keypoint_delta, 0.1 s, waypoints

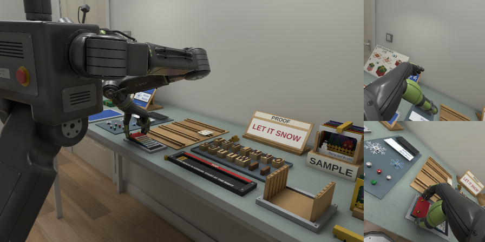R -165 378 1044, 1 100 1, 72 -1 70, 59, tips 15 8 125, 24 83 125, 6 82 126, -10 42 58, -22 41 53. L -262 55 1263, 86 51 8, -6 26 -96, 96, tips 15 12 123, 21 -106 124, 4 -106 125, -13 -107 122, -28 -104 102. Base. Camera 1229, 1 30 96, 100 -4 0

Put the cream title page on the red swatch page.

R500498501497500494503500502t500499500i500502500m500502500r500499503l501499502 L501500500499501500499501500 B501500500
